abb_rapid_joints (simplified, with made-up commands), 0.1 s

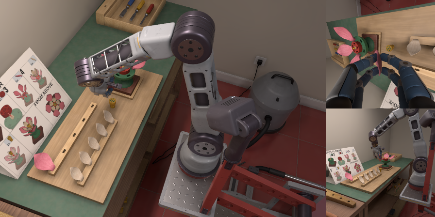R joints -5 11 121 -40 59 -62, 730 -101 194, 1 -55 -83, -3 83 -55, 0, tips 18 -11 146, 18 5 146, -18 7 146, -18 -9 146. Torso joints 352. Base. Camera 356 687 1147, 11 -62 -78, -96 -28 9
MoveAbsJ [-5.0,10.7,120.5,-40.1,58.6,-62.1], v10, fine, tool0;
g_MoveTo 0.0;
Set_thumb [18.5,-10.5,146.0];
Set_index [18.4,5.5,146.2];
Set_middle [-18.4,6.6,145.8];
Set_ring [-18.4,-9.3,146.1];
Set_torso [352.3];
Set_base [0.0,0.0,0.0];

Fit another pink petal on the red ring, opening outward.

MoveAbsJ [4.5,-0.8,131.7,-47.3,42.8,-84.0], v500, fine, tool0;
Set_thumb [18.8,2.7,139.8];
Set_index [18.4,-14.1,135.8];
Set_middle [-18.4,-11.0,136.2];
Set_ring [-18.4,10.2,137.0];
Set_base [0.0,0.1,0.0];
